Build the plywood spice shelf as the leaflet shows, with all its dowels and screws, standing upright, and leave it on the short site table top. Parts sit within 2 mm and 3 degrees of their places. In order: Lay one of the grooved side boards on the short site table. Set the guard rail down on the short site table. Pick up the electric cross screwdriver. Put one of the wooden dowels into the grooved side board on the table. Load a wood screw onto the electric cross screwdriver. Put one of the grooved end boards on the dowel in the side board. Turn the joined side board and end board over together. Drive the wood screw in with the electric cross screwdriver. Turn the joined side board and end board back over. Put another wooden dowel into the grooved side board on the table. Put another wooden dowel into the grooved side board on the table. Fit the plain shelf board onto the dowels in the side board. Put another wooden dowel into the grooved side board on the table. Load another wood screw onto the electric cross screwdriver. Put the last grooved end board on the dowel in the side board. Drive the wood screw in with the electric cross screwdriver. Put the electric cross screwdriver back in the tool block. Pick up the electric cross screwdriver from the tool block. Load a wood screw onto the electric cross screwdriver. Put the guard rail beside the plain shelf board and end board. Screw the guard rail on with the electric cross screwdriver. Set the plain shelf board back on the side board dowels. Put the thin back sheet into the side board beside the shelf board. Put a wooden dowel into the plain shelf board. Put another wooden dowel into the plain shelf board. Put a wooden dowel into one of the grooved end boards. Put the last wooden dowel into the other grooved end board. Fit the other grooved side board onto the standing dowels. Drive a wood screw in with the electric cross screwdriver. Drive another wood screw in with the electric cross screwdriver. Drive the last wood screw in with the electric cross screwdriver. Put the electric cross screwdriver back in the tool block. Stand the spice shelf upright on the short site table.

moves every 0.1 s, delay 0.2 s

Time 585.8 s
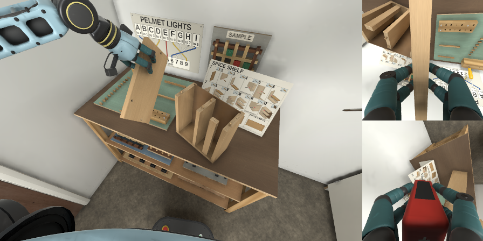C552 R610547297508578562428548449033t520477630i519526630m481523630r481475631e626559214 L474566361548577542415527546010t519512629i519486630m481486630r481512630e391533287 E508552

Ri499446454m499449459r499554454 L542495477498486469500
Ri499446454m499449459r499554454 L539501482497487469500
Ri499446454m499449459r499554454 L535509488496488468500
Ri499446454m499449459r499554454 L532516493495489468500
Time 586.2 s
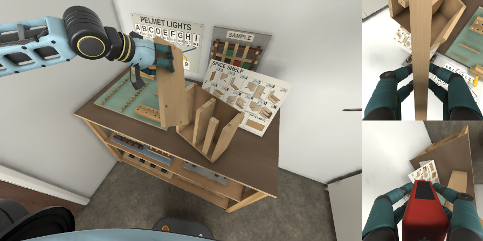C552 R610547297508578562428548449033t520477630i519526630m481523630r481475631e626559214 L490562354562558553422556529010t519512629i519486630m481486630r481512630e390533286 E508552

Ri499446454m499449459r499554454 L528523498495491467500
Ri499446454m499449459r499554454 L525528503494492467500t500465476i500549450m500549449r500452453
Ri499446454m499449459r499554454 L521533508494492466500
Ri499446454m499449459r499554454 L519536512494492466500
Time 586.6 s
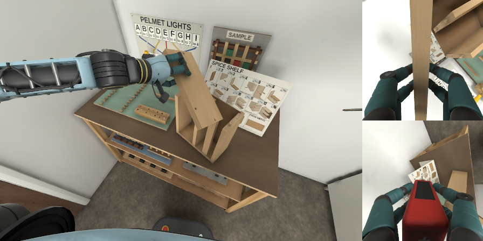C552 R610547297508578562428548449033t520477630i519526630m481523630r481475631e626559214 L501566353570538560441579518010t518512629i519486630m481486630r481512630e391540290 E508552

Ri499446454m499449459r499554454 L518539513494492466500
Ri499446454m499449459r499554454 L516540514494492468500
Ri499446454m499449459r499554454 L512541511495493474500
Ri499446454m499449459r499554454 L507540508497495481500
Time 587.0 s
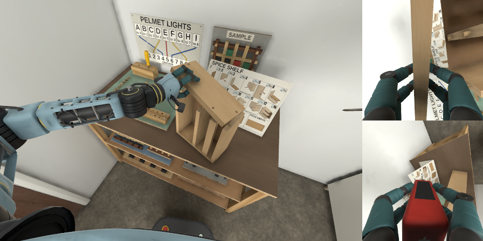C552 R610547297508578562428548449033t520477630i519526630m481523630r481475631e626559214 L509578357575514565475597508010t518513629i519486630m481486630r481512630e396566293 E508552

Ri499446454m499449459r499554454 L502534503498497489500
Ri499446454m499449459r499554454 L499526500e513531483
Ri499446454m499449459r499554454 L498515499e507515491
Ri499446454m499449459r499554454 Le503506496
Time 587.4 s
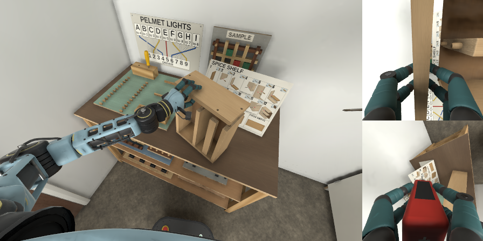C552 R610547297508578562428548449033t520477630i519526630m481523630r481475631e626559214 L512592361572499569500600502010t518513629i519486630m481486630r481512630e405590287 E508552

Ri499446454m499449459r499554454
Ri499446454m499449459r499554454 L499499498
Ri499446454m499449459r499554454
Ri499446454m499449459r499554454 L499499498500500498500
Ri499446454m499449459r499554454
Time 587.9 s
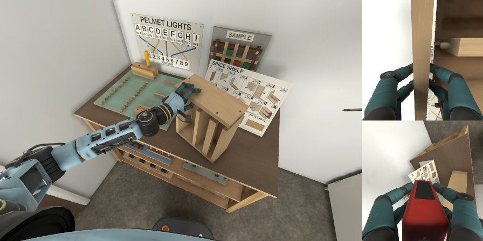C552 R610547297508578562428548449033t520477630i519526630m481523630r481475631e626559214 L512595361572498569500600502010t518513629i519486630m481486630r481512630e406594284 E508552

Ri499446454m499449459r499554454 L498500499
Ri499446454m499449459r499554454 L498502499500499498500
Ri499446454m499449459r499554454 L498506499499499497500
Ri499446454m499449459r499554454 L498508498
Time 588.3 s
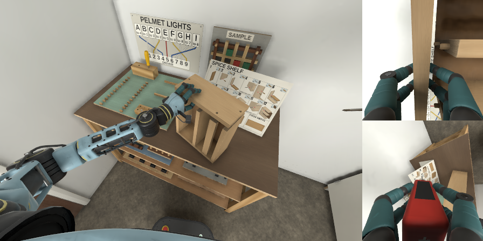C552 R610547297508578562428548449033t520477630i519526630m481523630r481475631e626559214 L513595361572497569501600502010t518513629i519486630m481486630r481512630e407595283 E508552

Ri499446454m499449459r499554454 L498506498
Ri499446454m499449459r499554454 L499503498499500498500
Ri499446454m499449459r499554454
Ri499446454m499449459r499554454
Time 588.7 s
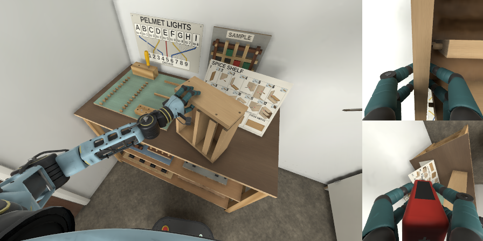C552 R610547297508578562428548449033t520477630i519526630m481523630r481475631e626559214 L512597361571497570503600502010t518513629i519486630m481486630r481512630e408598281 E508552

Ri499446454m499449459r499554454
Ri499446454m499449459r499554454
Ri499446454m499449459r499554454
Ri499446454m499449459r499554454 L498499498
Ri499446454m499449459r499554454 L497499498
Ri499446454m499449459r499554454
Ri499446454m498449459r499554454
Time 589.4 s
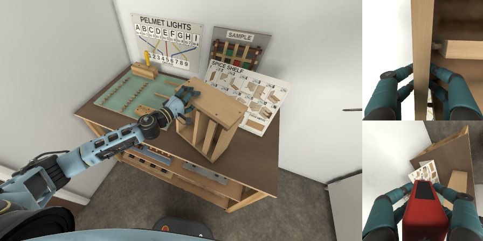C552 R610547297508578562428548449033t520477630i519526630m481523630r481475631e626559214 L512598361571496570504600501010t518513629i519486630m481486630r481512630e409599280 E508552

Ri499446454m498449459r499554454
Ri499446454m498449459r499554454
Ri499446454m498449459r499554454
Ri499446454m498449459r499554454
Ri499446454m498449459r499554454 L499500499500500500500e500498503
Ri499446454m498449459r499554454 L500501500e501498503
Ri499446454m498449459r499554454 L499503500
Ri499446454m498449459r499554454 L499505499500499500500
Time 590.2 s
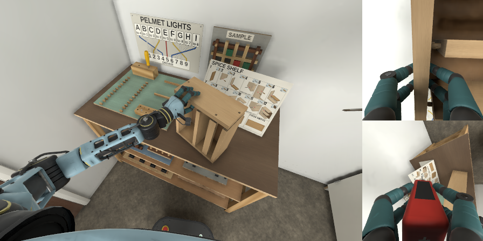C552 R610547297508578562428548449033t520477630i519526630m481523630r481475631e626559214 L512598361571496570504600501010t518513629i519486630m481486630r481512630e408599280 E508552

Ri499446454m498449459r499554454 L498507499
Ri499446454m498449459r499554454 L499508499
Ri499446454m498449459r499554454 L499512498
Ri499446454m498449459r499554454 L499515498t500466477i500549449m500549448r500452454
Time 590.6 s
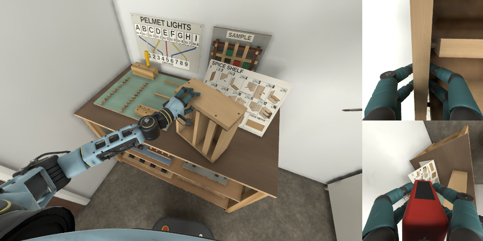C552 R610547297508578562428548449033t520477630i519526630m481523630r481475631e626559214 L512600361571497570503600502010t518512629i519486630m481486630r481512630e409599280 E508552

Ri499446454m498449459r499554454 L499516498
Ri499446454m498449459r499554454 L499516498t500465474i500549452m500549452r500453452
Ri499446454m498449459r499554454 L499515498
Ri499446454m498449459r499554454
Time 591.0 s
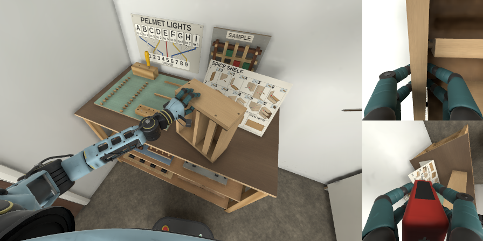C552 R610547297508578563428548450033t520477630i519526630m481523630r481475631e626560215 L513601362571495570504600503010t518511629i519485630m481485630r481511630e412602279 E508552

Ri499446454m498449459r499554454 L498513498
Ri499446454m498449459r499554454
Ri499446454m498449459r499554454
Ri499446454m498449459r499554454 L498512498
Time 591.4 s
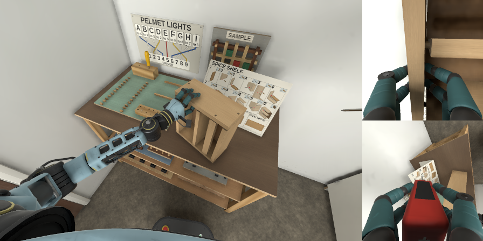C552 R610547297508578563428548450033t520477630i519526630m481523630r481475631e626560215 L513602363571494570505600503010t518508628i519482631m481482631r481509629e412604278 E508552

Ri499446454m498449459r499554454 L499505498
Ri499446454m498449459r499554454 L499499498499501502500t500474483i500545467m500545467r500462468
Ri499446454m498449459r498554454 L499498498t500490495i500518493m500518493r500484492
Ri499446454m498449459r498554454 Lt500501500i500498500m500498500r500501500
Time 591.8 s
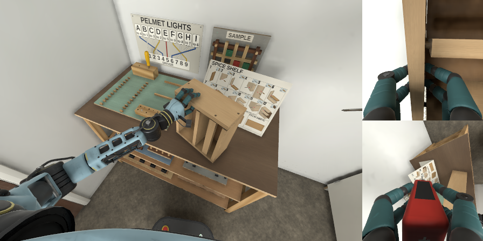C552 R610547297508578563428548450033t520477630i519526630m481523630r481475631e626559215 L513601362571495571504600503010t518509628i519482631m481482631r481509630e412603278 E508552

Ri499446454m498449459r498554454 L499498498499500501500t500502500i500496500m500496500r500502500
Ri499446454m498449459r498554454 Lt500504500i500495500m500494500r500504500
Ri498446454m498449459r498554454 Lt500510501i500493500m500493500r500511500
Ri498446454m498449459r498554454 Lt500512501i500495500m500496500r500513500
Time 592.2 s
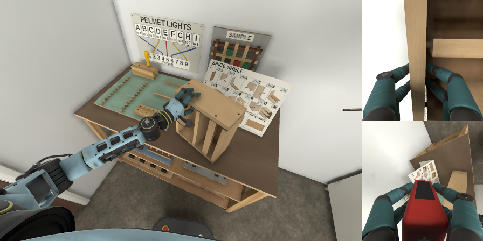C552 R610547297508578562428548449033t520477630i519526630m481523630r481475631e626559214 L513601361571496570503600502016t518512629i519479631m481479631r481512630e410601279 E508552

Ri498446454m498449459r498554454 Lt500509501i500500501m500500501r500510500
Ri498446454m498449459r498554454 L497500498t500504501i500502500m500502500r500504500
Ri498446454m498449459r498554454 L492500493t500500501
Ri498446454m498449459r498554454 L485500486
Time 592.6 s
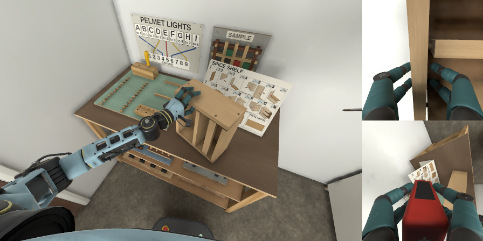C552 R610547297508578562428548450033t520477630i519526630m481523630r481475631e626559214 L512601361571497570503600502032t518523630i519475631m481475631r481524630e410600280 E508552

Ri498446454m498449459r498554454 L476499476
Ri498446454m498449459r498554454 L469499468501501500500t500495500i500505500m500505500r500496501e471496470
Ri498446454m498449459r498554454 L469500462505505504500
Ri498446454m498449459r498554454 L474501459510510508500t500495500i500505500m500505500r500496500
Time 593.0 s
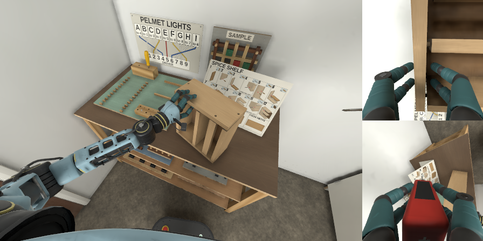C552 R610547297508578562428548449033t520477630i519526630m481523630r481475631e625559214 L508601357571497570503600501030t518523631i519477631m481477631r481524630e405600276 E508552

Ri498446454m498449459r498554454 L482501459515515513500i500504500m500504500r500495500
Ri498446454m498449459r498554454 L489502461518518517500t500493498i500511497m500511497r500489497
Ri498446454m498449459r498554454 L494502463519520519500t500499500i500502500m500502500r500497500
Ri498446454m498449459r498554454 L496501465519521520500
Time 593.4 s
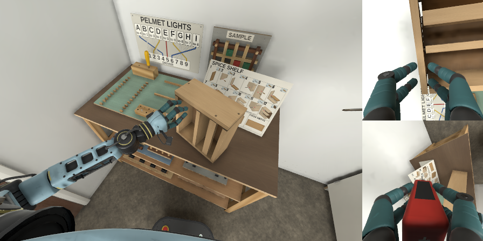C552 R610547297508578562428548449033t520477630i519526630m481523630r481475631e626559214 L499601342579498561493599513019t518517631i519482631m481482631r481519631e396598263 E508552

Ri498446454m498449459r498554454 L498498469519521521500e484481502
Ri498446454m498449459r498554454 L500494474518519523500e480468519
Ri498446454m498449459r498554454 L503488482517517526500e480456534
Ri498446454m498449459r498554454 L505483489515515528500m500499500e486456539
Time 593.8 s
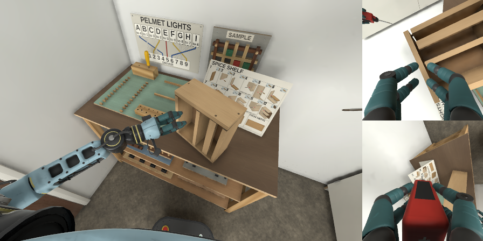C552 R610547297508578562428548449033t520477630i519526630m481523630r481475631e626559214 L499601331591507541476589538016t518516631i519484631m481485631r481516631e391595258 E508552

Ri498446454m498449459r498554454 L507478499514511530500e498469539
Rt500536480i498446454m498449459r498554454 L509475506513508532500
Ri498446454m498449459r498554454 L513472512513505533500
Rt499536481i498445454m498449460r498554454 L518471513512503533500
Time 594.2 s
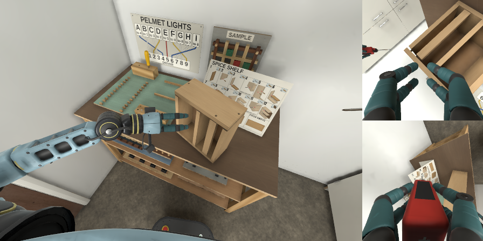C552 R610547297508578562428548450033t520477630i519526630m481523630r481475631e626559214 L501596327590532528457569558016t518516631i519484631m481484631r481516631e386581269 E508552

Ri498445454m498449460r498554454 L529472512513501532500
Ri498445454m498449460r498554454 L541476507514500531500
Ri498445454m498449460r498554454 L554482500514500526500
Ri498445454m498449460r498554454 L563489494513499521500
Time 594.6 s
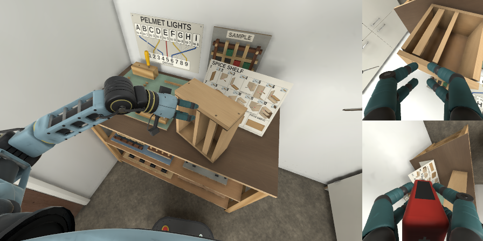C552 R610547297508578562428548450033t520477630i519526630m481523630r481475631e626559214 L509587332574560532439539568016t518516631i519484631m481483631r481516631e397581287 E508552

Ri498445454m498449460r498554454 L567496488512498515500e583486536
Ri498445454m498449460r498554454 L567501486511498512500e579485525
Ri498445454m498449460r498554454 L561506486510498509500e571487514
Ri498445454m498449460r498554454 L552510488508499507500e560491506
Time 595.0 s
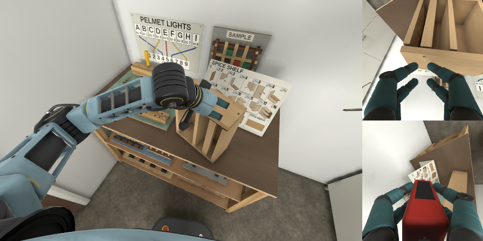C552 R610547297508578562428548450033t520477630i519526630m481523630r481475631e625559214 L529584331557571543431512571016t518516631i519484631m481483631r481516631e425577305 E508552

Ri498445454m498449460r498554454 L533513491506499504500
Ri498445454m498449460r498554454 L516514494503500502500
Ri498445454m498449460r498554454 L503511497
Ri499445454m498449460r498554454 L499506498
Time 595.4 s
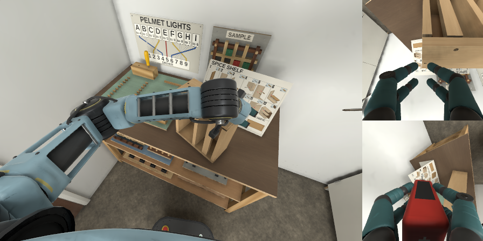C552 R609547297508578562428548450033t520477630i519526630m481523630r481475631e625559214 L546588328550571550429500570016t518516631i519484631m481483631r481516631e445573309 E508552

Ri499445454m498449460r498554454
Ri499445454m498449460r499554454
Ri499445454m498449460r499554454
Ri499445454m498449460r499554454
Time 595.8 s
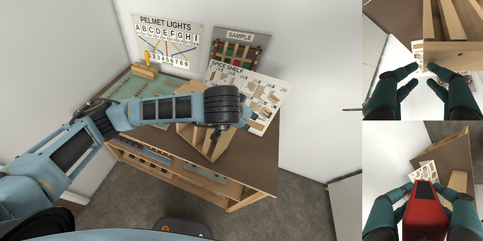C552 R609547297508578562428548449033t520477630i519526630m481523630r481475631e626559214 L547590328550571550429499570016t518516631i519484631m481483631r481516631e447574309 E508552

Ri499445454m498449460r499554454
Ri499445454m498449460r499554454 L498501499
Ri499445454m498449460r499554454 L499503499
Ri499445454m498449460r499554454 L500506499499501499500
Ri499445454m498449460r499554454 L500508500
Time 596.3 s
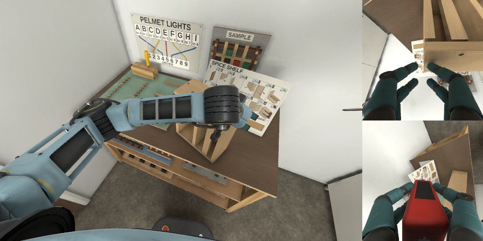C552 R609547297508578562428548449033t520477630i519526630m481523630r481475631e625559214 L547590328550571550429500571016t518516631i519484631m481483631r481516631e447574309 E508552

Ri499445454m498449460r499554454 L500510500
Ri499445454m498449460r499554454 L500513501
Ri499445454m498449460r499554454 L501515501
Ri499445454m498449460r499554454 L502517501t502501501
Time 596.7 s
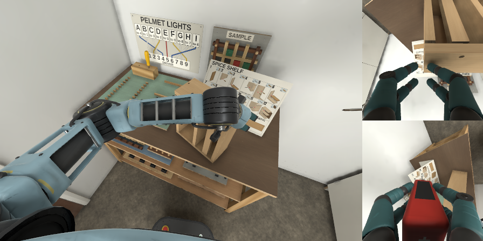C552 R610547297508578563428548450033t520477630i519526630m481523630r481475631e626559214 L547591328551570550430500571016t517516630i519484631m481483631r481516631e447575309 E508552

Ri499445454m498449460r499554454 L502518501499500500500t502502502
Ri499445454m498449460r499554454 L503519502t503502502
Ri499445454m498449460r499554454 L503519502
Ri499445454m498449460r499554454 Lt505503503
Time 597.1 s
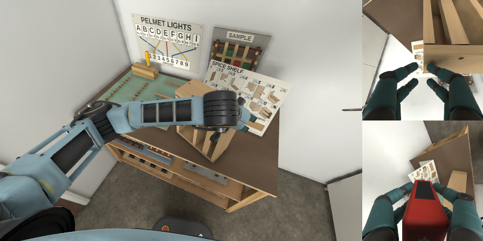C552 R610547297508578563428548450033t520477630i519526630m481523630r481475631e626559215 L547593329550570551430499571015t516515630i519484631m481483631r481516631e447576310 E508552

Ri499445454m499449460r499554454
Ri499445454m499449460r499554454 Lt506503503
Ri499445454m499449460r499554454 Lt507503503
Ri499445454m499449460r499554454 Lt507504503
Ri499445454m499449460r499554454 L503514504t508504503
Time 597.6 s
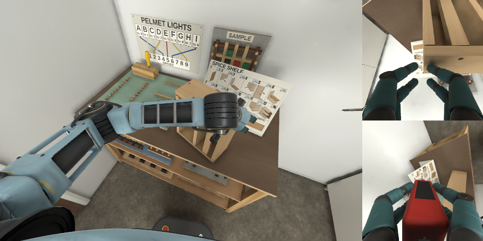C552 R610547297508578563428548450033t520477630i519526630m481523630r481475631e627559216 L547593329550570552430498571015t515516630i519484631m481483631r481516631e448576310 E508552

Ri499445454m499449460r499554454 L502509504
Ri499445454m499449460r499554454 L499500505t508504502
Ri499445454m499449460r499554454 L494491508t508504502
Ri499445454m499449460r499554454 L483487517t507504501
Ri499445454m499449460r499554454 L468488529t506505501
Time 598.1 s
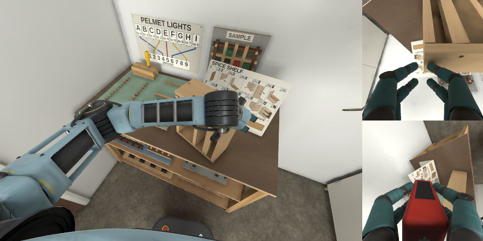C552 R610547297508578563428548450033t520477630i519526630m481523630r481475631e626559215 L547592329550570551430498571016t517516631i519484631m481483631r481516631e448576310 E508552

Ri499445454m499449460r499554454 L456492538t498500499
Ri499445454m499449460r499554454 L452496543t494498499e456495498
Ri499445454m499449460r499554454 L452499545t494497499
Ri499445454m499449460r499554454 L454499546
